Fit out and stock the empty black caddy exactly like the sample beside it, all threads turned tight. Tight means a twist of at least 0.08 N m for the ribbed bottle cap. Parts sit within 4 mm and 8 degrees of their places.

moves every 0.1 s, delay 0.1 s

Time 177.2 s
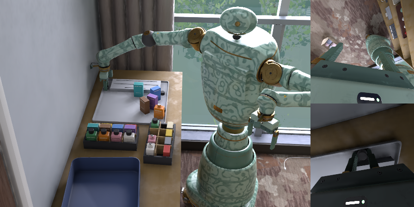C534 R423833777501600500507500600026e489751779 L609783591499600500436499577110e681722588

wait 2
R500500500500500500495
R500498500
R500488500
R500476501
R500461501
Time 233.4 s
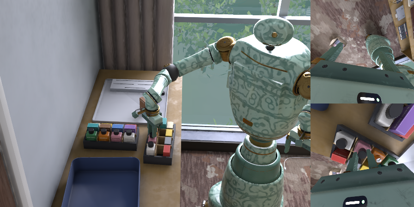C534 R492811637501600501453499588026e515763704 L642783562499600500435499576110e714722559

R501502500500550500500
R500502500500550500500e499498501
R500502500500550500500
R501502500500547500510
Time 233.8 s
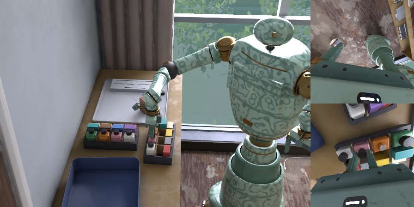C534 R492811637501600501525499597026e514760705 L642783562499600500435499576110e715722559

R501502500500529500500
R501502499499510500500
R500499500499502500500
R500499501
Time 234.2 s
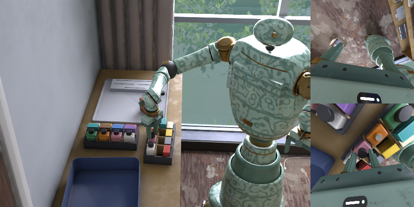C534 R492812637501600501565499576036e513759705 L642783562499600500435499576110e715722559

R500503500
R500507500500496500500
R500505500500478500500
R501501500500459500500
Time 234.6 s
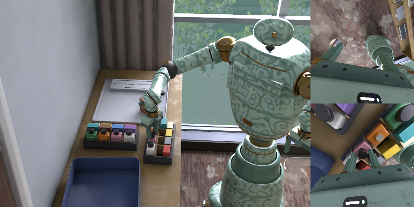C534 R492813637501600501563499577036e514760705 L642783562499600500435499576110e715722559

R501500501500450500500
R500500501500448500500
R500500500500448500500
R500500500500448500500e504508498
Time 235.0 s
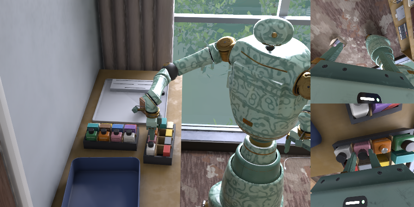C534 R492814637501600501499499600036e515762705 L642783562499600500435499576110e715722559

R500499501500447500500
R500499501500448500500
R501500500500448500500
R500500500500448500500
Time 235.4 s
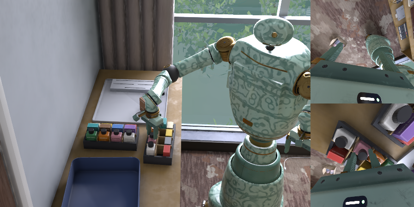C534 R492814637501600501421500562036e516765704 L642783562499600500435499576110e715722559

R500500500500447500500e504508497
R500500500500448500500
R500500500500449500500
R500500501500448500500
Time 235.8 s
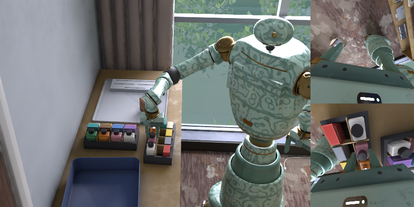C534 R492814637501600501400501497036e517768703 L642783562499600500435499576110e715722559

R501500501500448500500
R501499500500447500500e504507497
R500499500500449500500
R500500500500449500500
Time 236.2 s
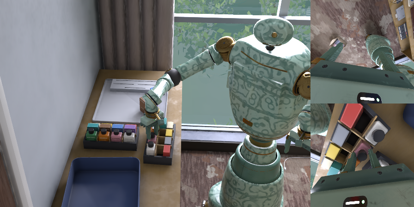C534 R492814637501600501433501426036e519770702 L642783562499600500435499576110e715722559

R500500500500447500500
R500500501500447500500
R500500501500448500500e505507498
R500499500499448500500
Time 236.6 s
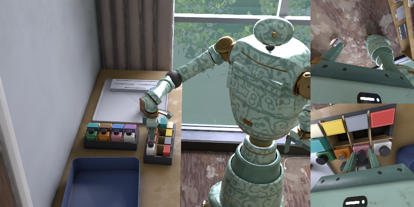C534 R492814637501600501515501401036e520773701 L642783562499600500435499576110e715722559

R501499500499449500500
R501500501500451500500
R500500500500469500500
hold
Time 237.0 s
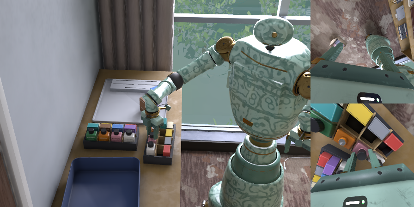C534 R492814637501600500573500432036e521774701 L642783562499600500435499576110e715722559

R500499500500499500500
R500499501500500500484
hold
hold
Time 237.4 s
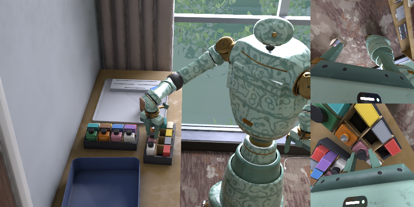C534 R492814637501600500579500439026e521774700 L642783562499600500435499576110e715722559

R501500500
R501500500500504500500
R500500500500522500493e500501499
R500500500500542500504
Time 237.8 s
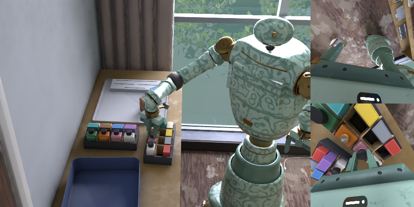C534 R492814637501600500578500437026e521774700 L642783562499600500435499576110e714722559

R500500500500550500500
R500500500500552500500
R500500500500552500500
R500500500500552500500e498497501
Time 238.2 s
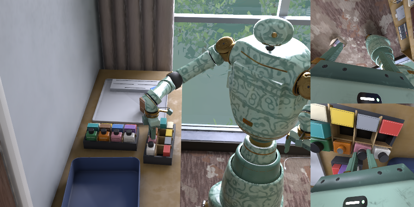C534 R492814637501600500508500400026e520772702 L642783562499600500435499576110e715722559

R500500500500551500500
R501500500500551500500
R501500500500552500500
R501500499500553500500
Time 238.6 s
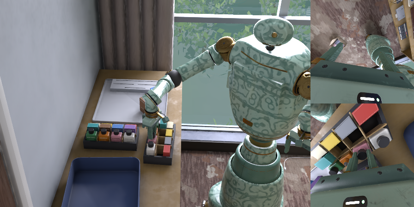C534 R492814637501600500435501424026e518770703 L642783562499600500435499576110e715722559

R500500499500552500500
R500500500500552500500
R500500500500552500500e499498501
R500500500500552500500
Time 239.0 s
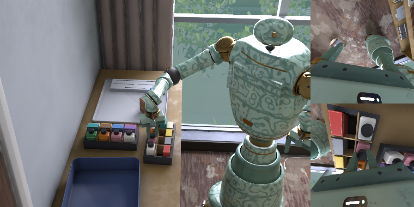C534 R492814637501600501400501493026e517767703 L642783562499600500435499576110e715722559

R500500500500552500500
R500500500500552500500
R500501500500552500500
R500501500499552500500
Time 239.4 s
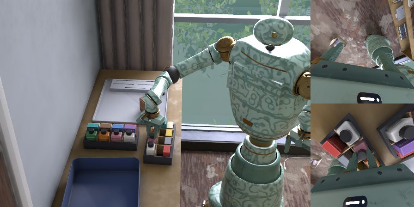C534 R492814637501600501425500566026e516765704 L642783562499600500435499576110e715722559

R500500500499552500500
R500500500500552500500
R500500500500552500500e499498500
R500500500500553500500
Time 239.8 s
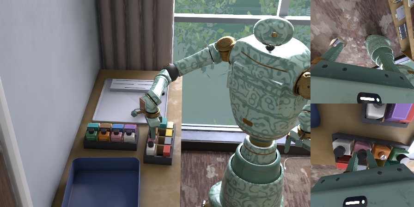C534 R492814637501600501484499599026e515763704 L642783562499600500435499576110e715722559

R500500500500553501500
R500500500500549501500
R500500500499529500500
R500500500499510500500
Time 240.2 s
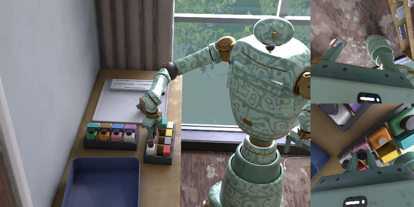C534 R492814637501600501562498578026e514761705 L642783562499600500435499576110e715722559

hold
R500500500500500500500
hold
hold
R500500500500500500510
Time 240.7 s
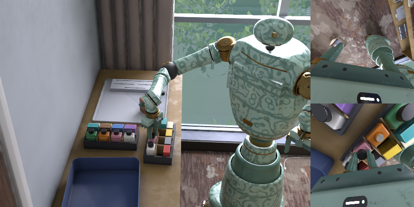C534 R492814637501600501565498576026e514761705 L642783562499600500435499576110e715722559

hold
hold
hold
R500499501500496500500
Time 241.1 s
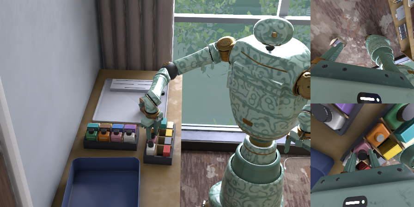C534 R492815637501600501565498576036e514761705 L642783562499600500435499576110e715722559

R500499501500477500500
R500500500500457500500
R501500500499448500500
R501499501500447500500
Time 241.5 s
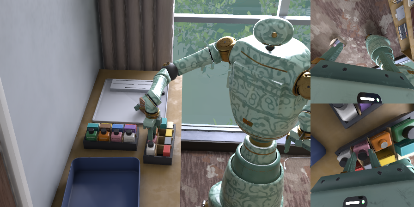C534 R492815637501600501517499599036e515762705 L642783562499600500435499576110e715722559

R500499501500446500500e504508498
R500500500500446500500
R500500500500446500500
R500500500500447500500
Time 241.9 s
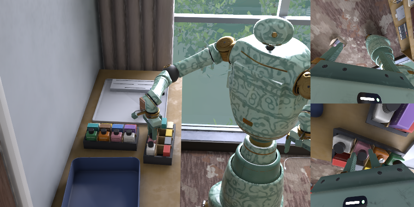C534 R492814637501600501448500586036e516765704 L642783562499600500435499576110e715722559

R500500500500446500500
R500500501500446500500
R500499501500446500500
R500499500500447500500e504508497
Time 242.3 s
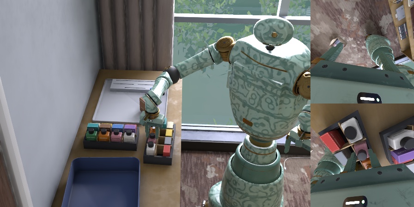C534 R492814637501600501402501521036e517766704 L642783562499600500435499576110e715722559

R500500500500446500500
R501501500500446500500
R500499500500446500500
R500499501500446500500
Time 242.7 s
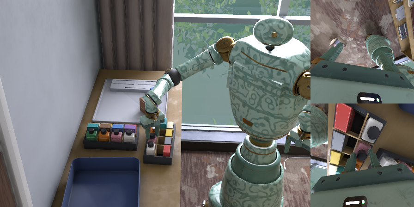C534 R492814637501600501425501434036e518770703 L642783562499600500435499576110e715722559

R501500501500447500500
R501500500500446500500e505508497
R500500500500446500500
R500500500500446500500
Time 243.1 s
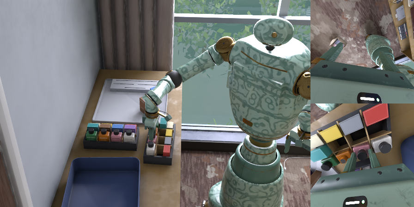C534 R492814637501600501486501401036e520772702 L642783562499600500435499576110e715722559

R500499500500446500500
R500499500500447500500
R500500500499447500500e505507497
R500500501500447500500
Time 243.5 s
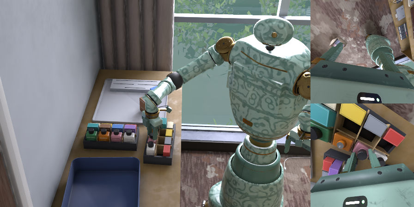C534 R492814637501600501563500422036e521773701 L642783562499600500435499576110e715722559

R501500501500447500500
R501499500500451499500
R500500500500469499500e503505497
R500500500500489500500
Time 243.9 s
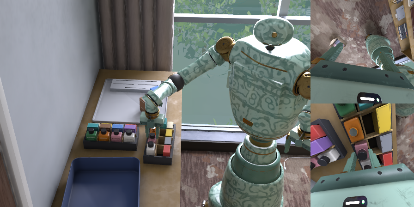C534 R492814637501600501599499488036e523776699 L642783562499600500435499576110e714722559

hold
R500499501500500500484
hold
hold
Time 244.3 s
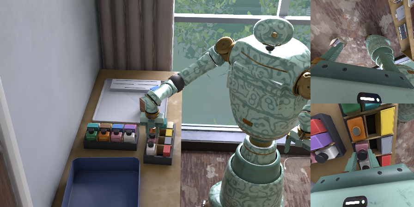C534 R492814637501600501599499490026e523776699 L642783562499600500435499576110e715722559

hold
R500500500500504500500
R500500500500523500493
R500500500500543501504
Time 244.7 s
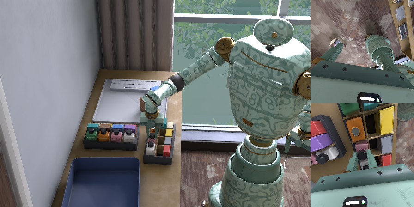C534 R492814637501600501598499482026e523776699 L642783562499600500435499576110e715722559

R500500500500551501500
R500500500500553500500e498496502
R500500500500553500500
R500500500500554501500
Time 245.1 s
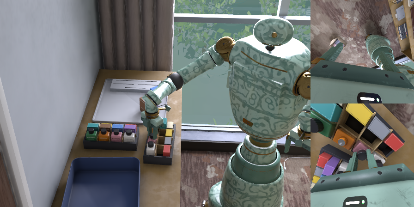C534 R492815637501600501558500419026e521774700 L642783562499600500435499576110e715722559

R500500500500553500500
R500500500500554500500
R500500500500553500500e498497501
R500500500500553500500
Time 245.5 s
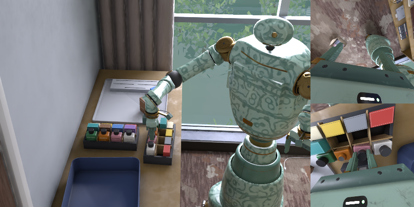C534 R492815637501600500481501402026e520772702 L642783562499600500435499576110e714722559

R500500500501553500500
R500500500500554500500
R500500501500554501500
R500500501500554500500
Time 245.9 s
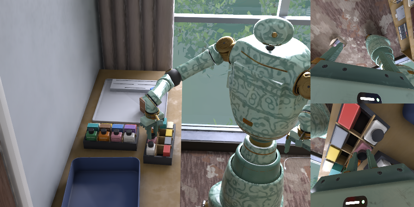C534 R492815637501600501411501455026e518769703 L642783562499600500435499576110e715722559

R500500500500554500500e498497500
R500500500501553500500
R500500500500553500500
R500500500500554500500
